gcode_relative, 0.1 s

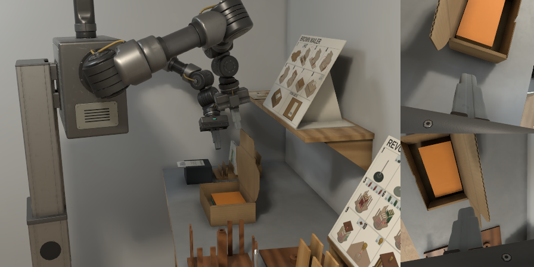R 529 -31 330, 20 -3 -98, 97 -16 20, 0. L 549 227 191, -2 -52 -86, -100 7 -1, 0. Base. Camera -111 -1597 711, 30 93 -23, 95 -31 -3

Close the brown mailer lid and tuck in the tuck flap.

T1 G91 G1 X4.5 Y10.7 Z-2.0 A0.0 B0.0 C0.0 S0.2
T2 G91 G1 X15.3 Y-5.1 Z-2.4 A-0.8 B0.3 C0.1 S0.0
